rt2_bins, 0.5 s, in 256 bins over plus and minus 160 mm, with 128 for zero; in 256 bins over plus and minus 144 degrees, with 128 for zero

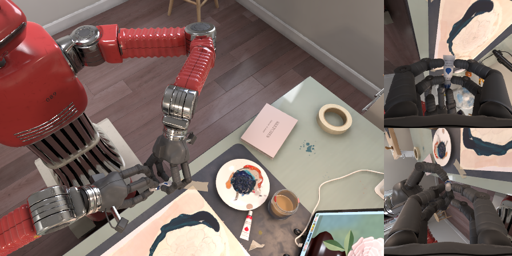R 573 139 926, 4 77 -64, -3 -64 -77, 10, tips 18 -12 147, 18 14 147, -18 14 146, -18 -14 146. L 596 171 890, 35 -52 -78, 94 22 27, 15, tips 18 17 130, 18 -14 130, -18 -13 129, -18 13 130. Camera 834 84 1603, -40 31 -86, 62 79 -1

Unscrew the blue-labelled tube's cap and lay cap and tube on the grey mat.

0 128 128 128 128 128 128 230 128 128 128 128 131 128 128 123 128 128 133 128 128 128 128 128 128 128 255 128 128 128 128 128 128 128 128 128 128 128 128
